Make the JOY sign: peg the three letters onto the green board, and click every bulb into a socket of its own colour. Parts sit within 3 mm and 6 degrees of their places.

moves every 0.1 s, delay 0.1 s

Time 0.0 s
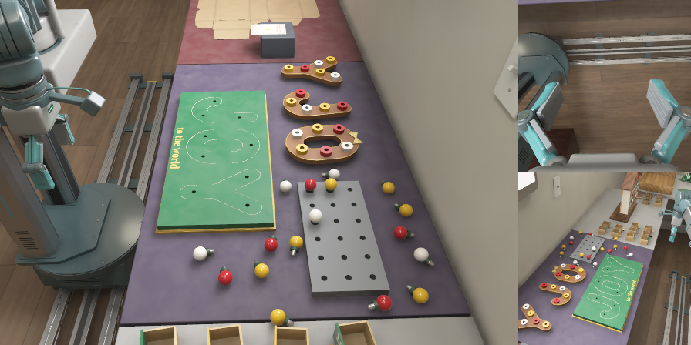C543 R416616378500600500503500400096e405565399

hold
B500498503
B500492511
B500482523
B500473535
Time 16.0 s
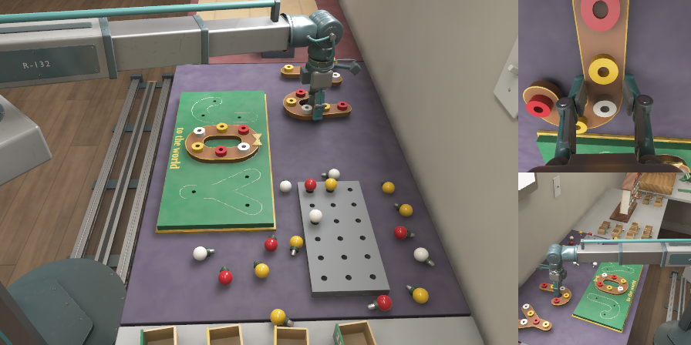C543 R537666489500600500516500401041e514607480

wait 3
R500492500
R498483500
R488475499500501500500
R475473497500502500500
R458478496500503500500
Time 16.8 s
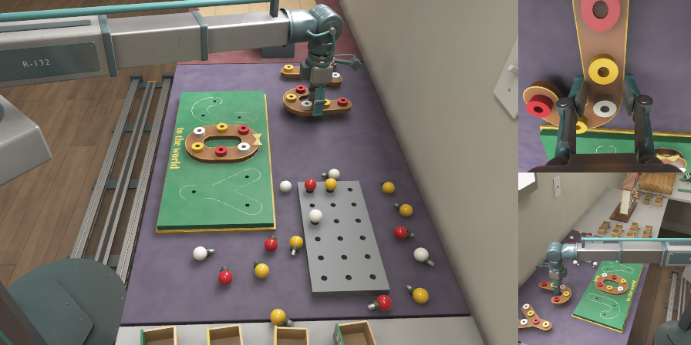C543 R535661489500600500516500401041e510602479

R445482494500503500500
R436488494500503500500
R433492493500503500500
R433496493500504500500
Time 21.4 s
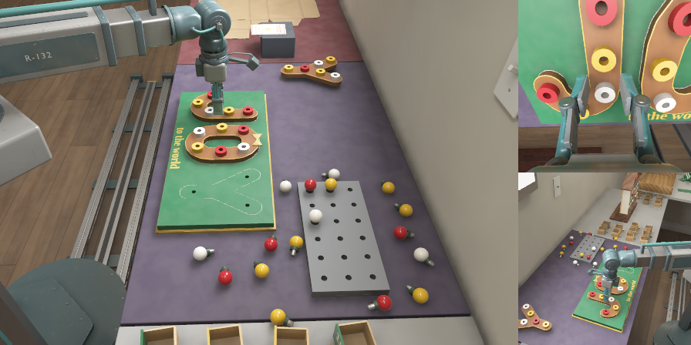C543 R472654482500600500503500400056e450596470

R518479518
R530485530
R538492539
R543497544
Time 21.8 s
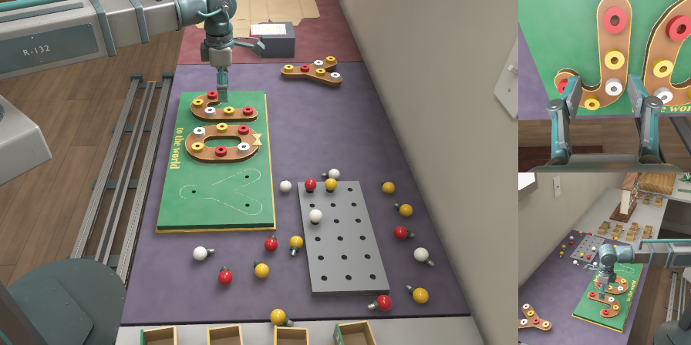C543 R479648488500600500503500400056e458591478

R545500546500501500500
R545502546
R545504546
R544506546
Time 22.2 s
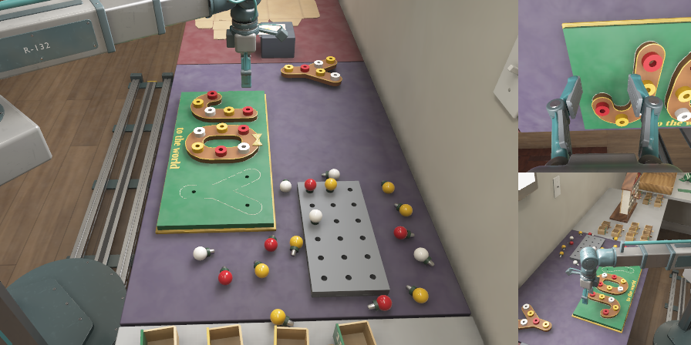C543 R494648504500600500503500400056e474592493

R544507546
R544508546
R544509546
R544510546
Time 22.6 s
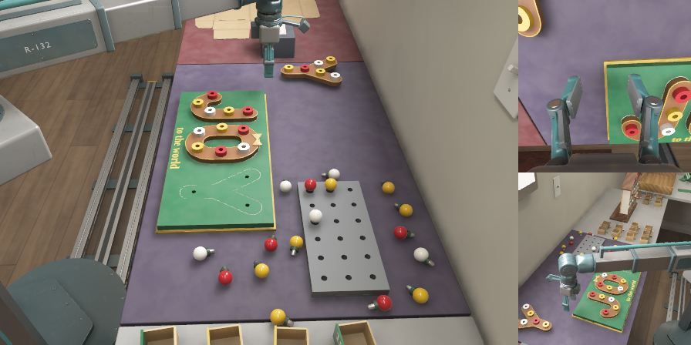C543 R509650520500600500502500400056e490594509

R544511544500501500500
R541512542
R537513538
R528514530
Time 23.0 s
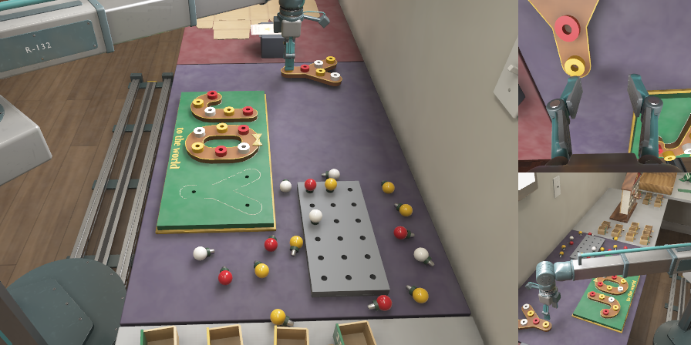C543 R525655537500600499502499400056e505597523

R520514521
R511510511
hold
hold
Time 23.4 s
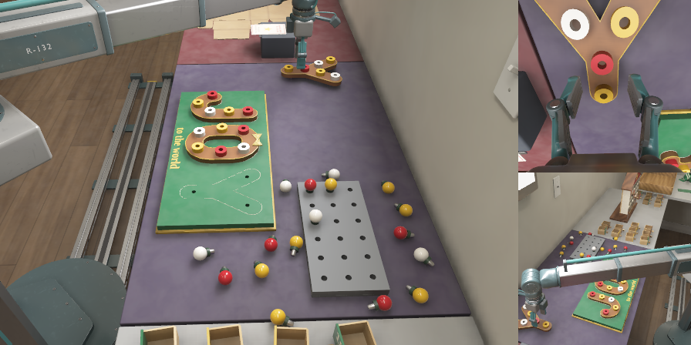C543 R530658542500600500502500400056e510601528

hold
R500509500
R500517500
R500521500
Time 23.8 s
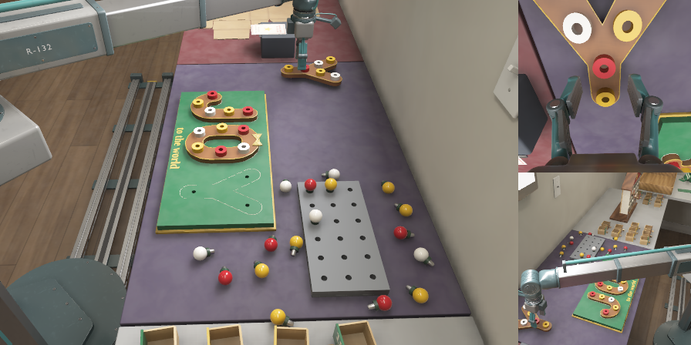C543 R530662542500600500502500400056e510603528

R500518500
R500513500
R500509500
hold
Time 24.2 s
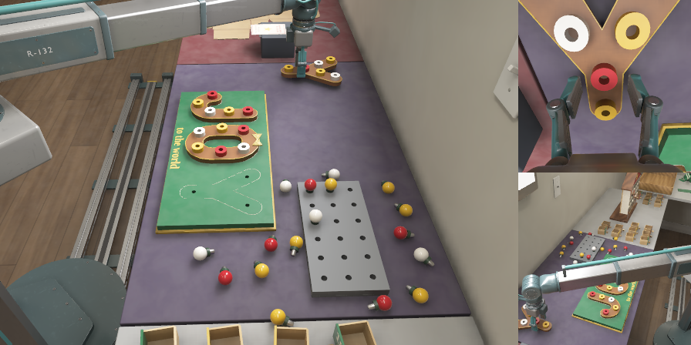C543 R530666543500600500502500400056e510607528

hold
R500500500501500500460
R500500500501500500460
R500500500500500500460
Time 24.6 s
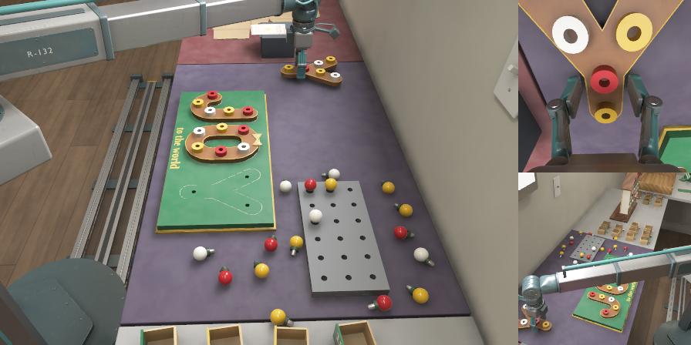C543 R530667543500600500502500400055e510608528

hold
R500500500500500500460
R500500500500500500490
R500500500500500500490
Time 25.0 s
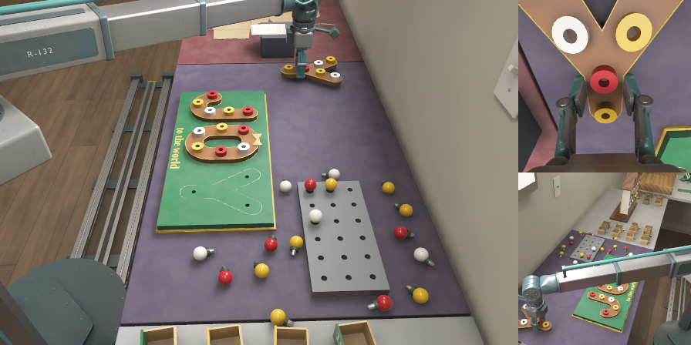C543 R530667543500600500502500400041e510608528

R500500500500500500490
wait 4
R500491500
R499483498
R495474489
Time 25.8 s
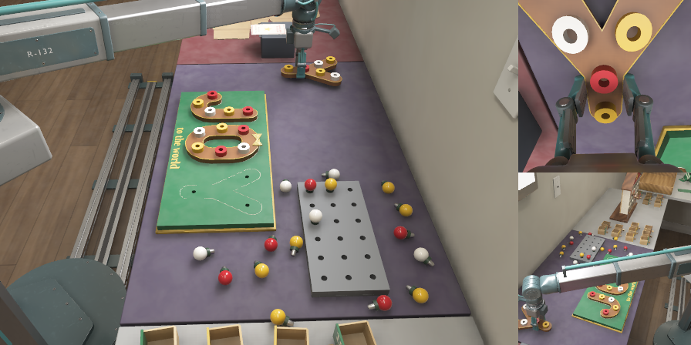C543 R530664542500600500502500400041e510606528

R489473478
R483475463
R477479452
R473484444
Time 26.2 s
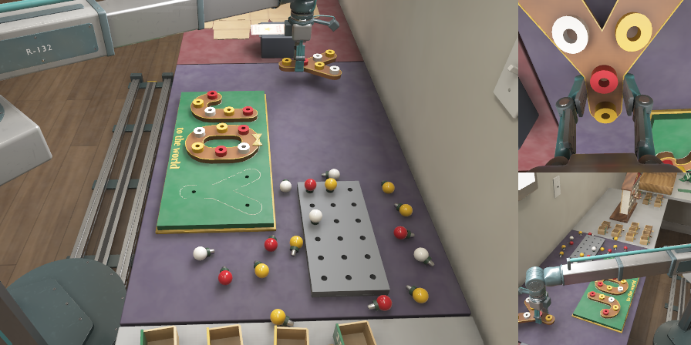C543 R525656532500600500502500400041e505598518

R471488441
R471490440
R471492440
R472494440
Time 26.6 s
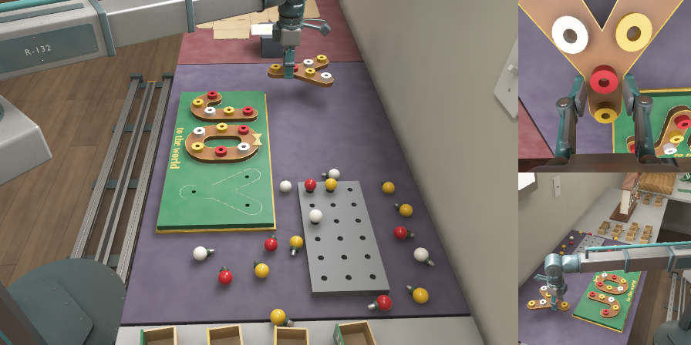C543 R517652514500600501502501400041e494595499

R472495440
R471496441499499500500
R471496440
R471497440
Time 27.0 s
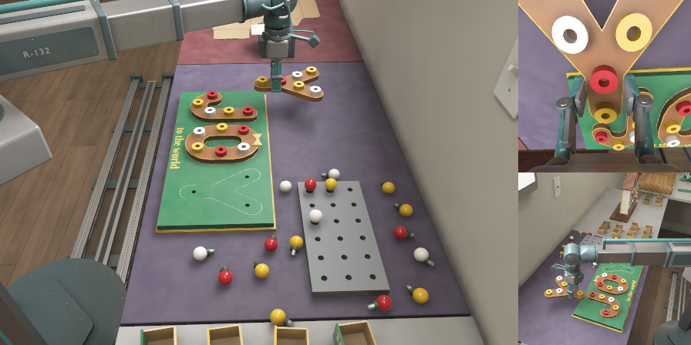C543 R506650491500600500502500400041e483593480

R471498440
R471499440500500500500
R471500440
R471500440
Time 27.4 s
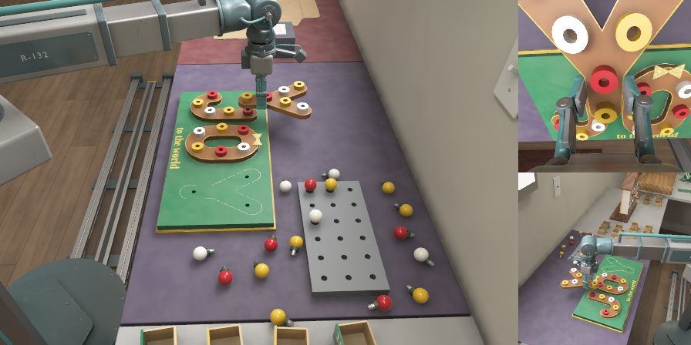C543 R496650470500600501503501400041e473593461

R471501440
R472502440
R472503440
R472503440
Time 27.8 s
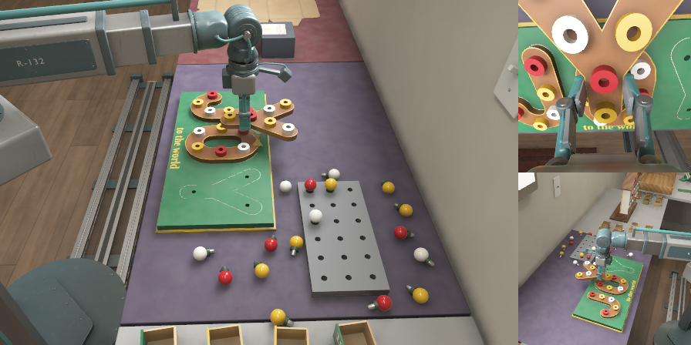C543 R488651452500600501502501400041e462594443

R471504441499499500500
R471506441
R471508442
R473510445
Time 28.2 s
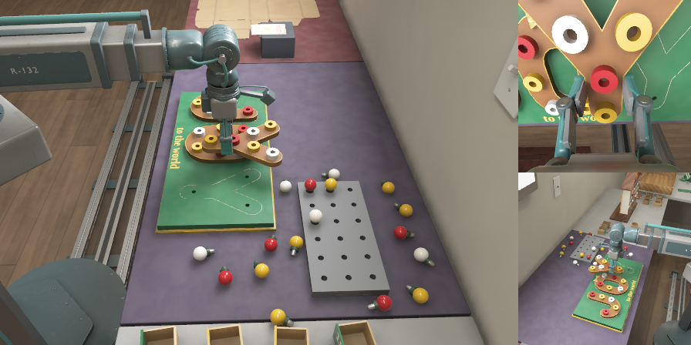C543 R477653429500600501503501400041e452595427

R476512451
R482514462
R488515474
R494510486
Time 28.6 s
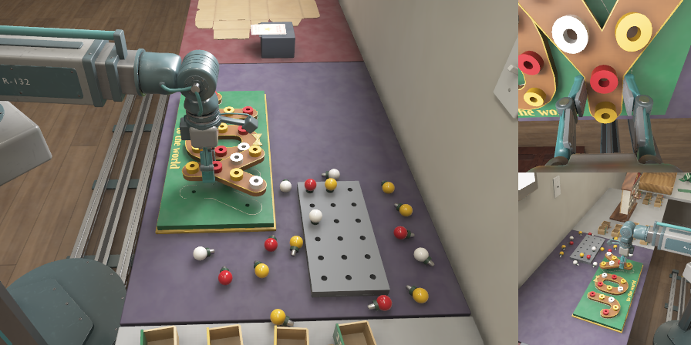C543 R470657414500600500503500400041e445599415

hold
hold
R500500500
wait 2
R500501500
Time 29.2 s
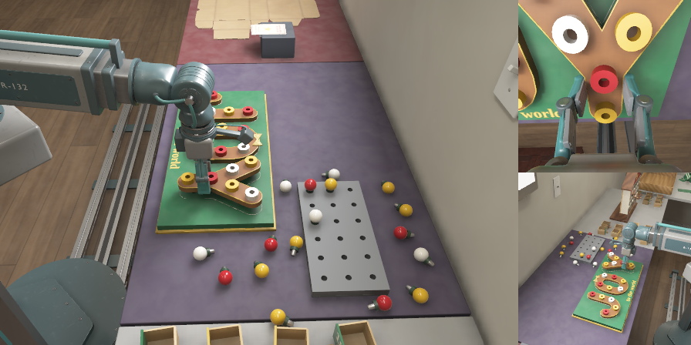C543 R469659413500600500503500400041e445600414

R500503500
R500505500
R500506500
R500506500
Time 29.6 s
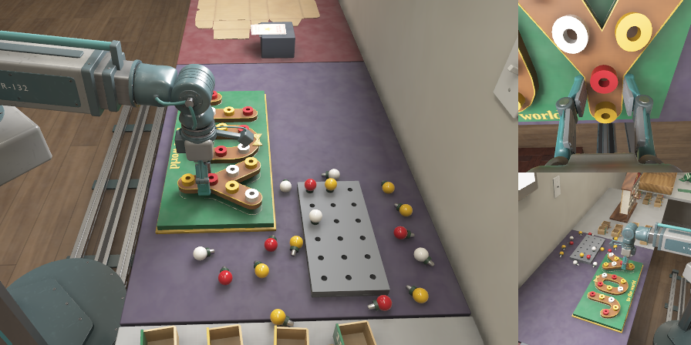C543 R469661413500600500503500400041e445601414

R500507500
R500507500
R500508500
R500507500
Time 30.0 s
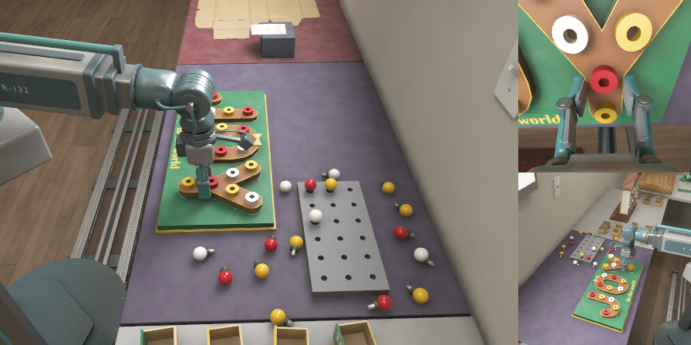C543 R469663413500600500503500400041e445603414

R500506500
hold
hold
R500502500500500500511
hold
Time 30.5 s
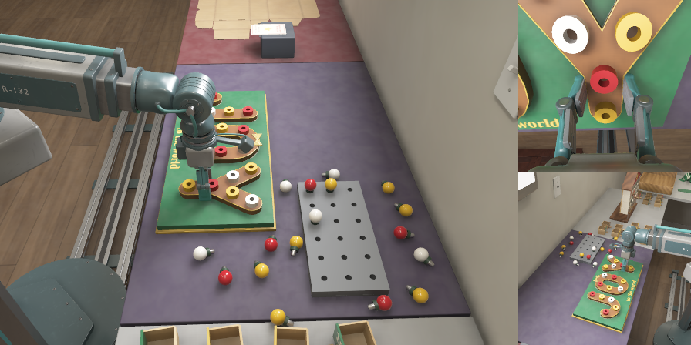C543 R469664413500600500503500400041e445604414

hold
hold
hold
hold
R500491500
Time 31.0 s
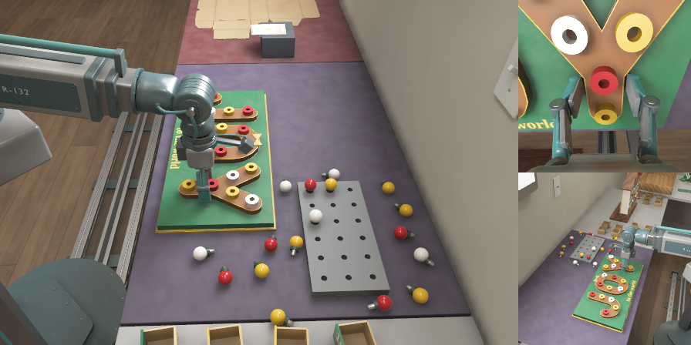C543 R469665413500600500503500400052e445605414

R502482500500501500500
R510475497500505500500
R521474492500510500500
R537476486500515500500
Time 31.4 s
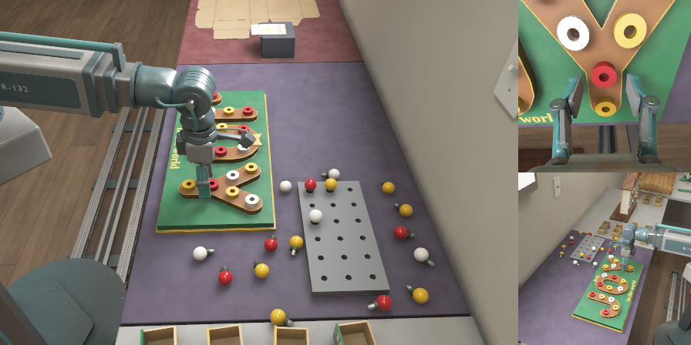C543 R472657412500600500498500400052e447599413

R548480482500519500487
R556484479500522500500
R559488478500523500500
R560491477500524500500
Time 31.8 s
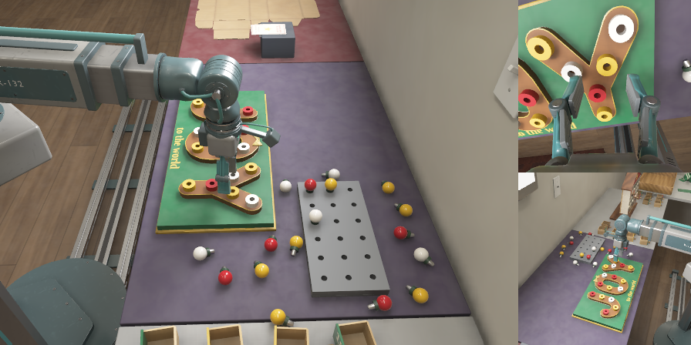C543 R490651405500600500474500403044e465594408

R560493478500523500500
R560496477500523500500
R560498477500523500500
R556501479499522500500
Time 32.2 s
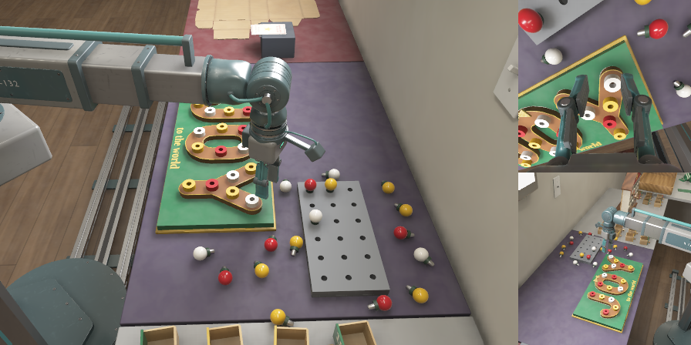C543 R511649398499600501449500414039e486593401

R551504481499520499500
R540507485499515499500
R528509489500511499500
R516507494
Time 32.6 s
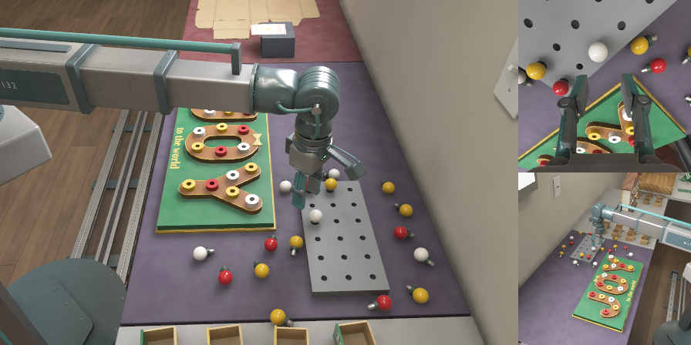C543 R526651392500600500433500426039e501594396

hold
hold
hold
R499507500
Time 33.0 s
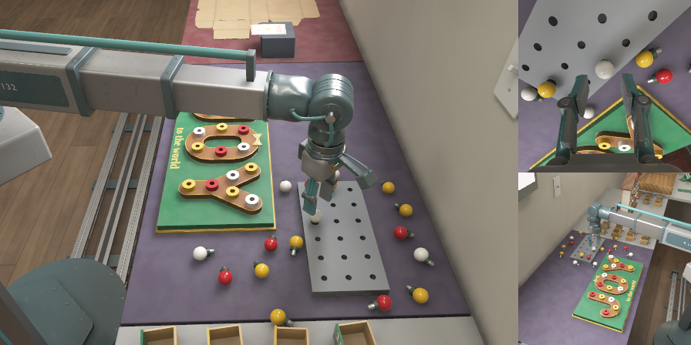C543 R528652392500600500431500428039e503595395

R499515501
R500521501
R500521500
R500519500
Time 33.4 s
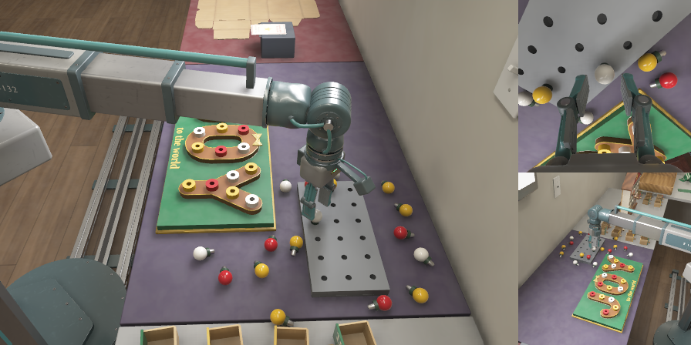C543 R527658392500600500431500428039e503600395

R500515500
R500511500
R500507500
R500504500
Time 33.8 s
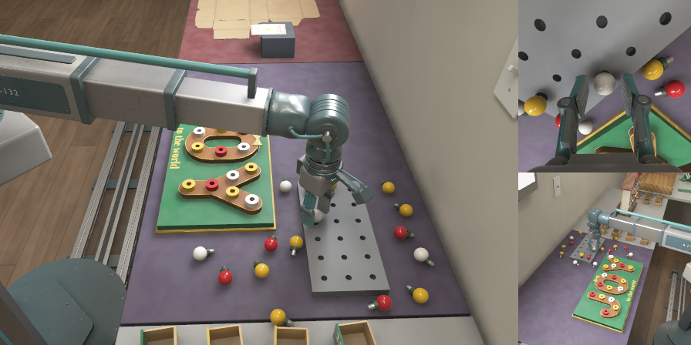C543 R527663392500600500431500428039e503604395

hold
R500500500500500500461
R500500500
hold
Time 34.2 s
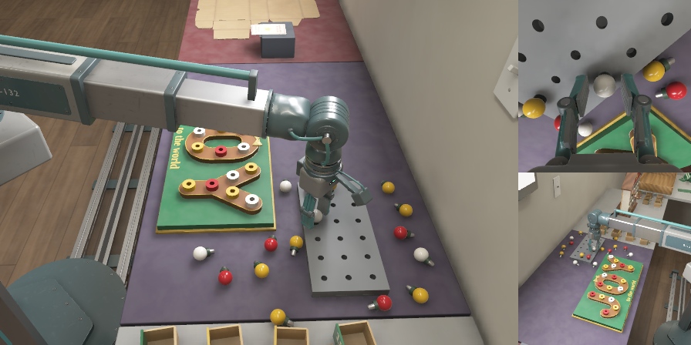C543 R527663392500600500431500428030e503604395

hold
hold
hold
hold
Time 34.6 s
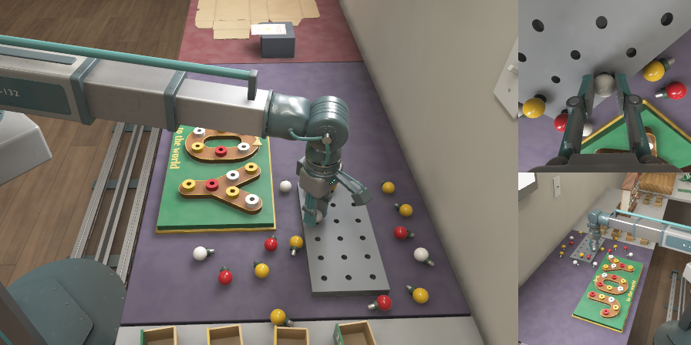C543 R527663392500600500431500428024e503604395

hold
R500488500
R499477500
R492469502
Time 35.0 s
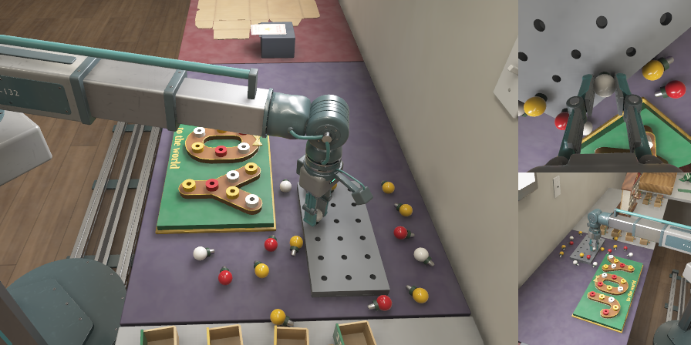C543 R527658392500600500431500428024e503601395

R484469505
R470473509
R458478513
R449485515
